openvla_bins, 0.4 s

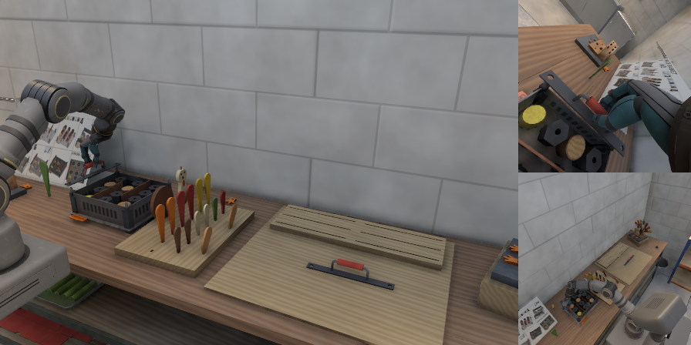R -556 -28 1414, 1 92 39, -90 -16 41, 9, tips 14 28 104, 18 49 105, 4 50 105. Base. Camera 657, 1 -93 -38

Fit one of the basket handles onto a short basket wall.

128 139 132 127 125 125 0 128 128 128 128 128 128 128 128 128 128 128 128
